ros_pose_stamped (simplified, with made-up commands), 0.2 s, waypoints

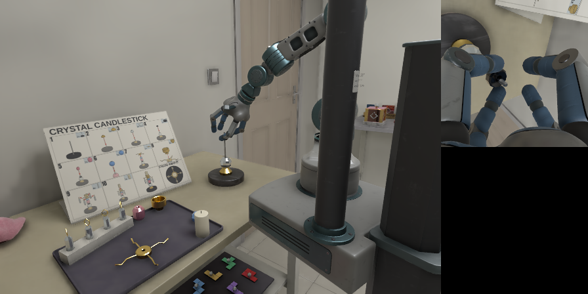R 515 29 197, 57 27 -78, 80 -41 45, 41, tips 0 -32 157, 28 0 156, 0 28 156, -31 0 157. Base. Camera -323 558 421, 82 -51 -28, -54 -84 -4
pose: {position: {x: 0.5148, y: 0.0289, z: 0.1973}, orientation: {x: 0.772, y: 0.540, z: 0.329, w: 0.058}}
gripper: {position: 0.0408}
thumb: {thumb_x: 0.0000, thumb_y: -0.0316, thumb_z: 0.1568}
index: {index_x: 0.0281, index_y: 0.0000, index_z: 0.1561}
middle: {middle_x: 0.0000, middle_y: 0.0282, middle_z: 0.1561}
ring: {ring_x: -0.0310, ring_y: 0.0000, ring_z: 0.1567}
base: {forward: 0.0000, left: 0.0000, turn_left: 0.000}

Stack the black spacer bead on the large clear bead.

pose: {position: {x: 0.5146, y: 0.0287, z: 0.1632}, orientation: {x: 0.772, y: 0.540, z: 0.329, w: 0.059}}
gripper: {position: 0.0392}
thumb: {thumb_x: 0.0000, thumb_y: -0.0297, thumb_z: 0.1562}
index: {index_x: 0.0280, index_y: 0.0000, index_z: 0.1562}
middle: {middle_x: 0.0000, middle_y: 0.0281, middle_z: 0.1561}
ring: {ring_x: -0.0280, ring_y: -0.0010, ring_z: 0.1557}
base: {forward: 0.0001, left: 0.0000, turn_left: 0.000}
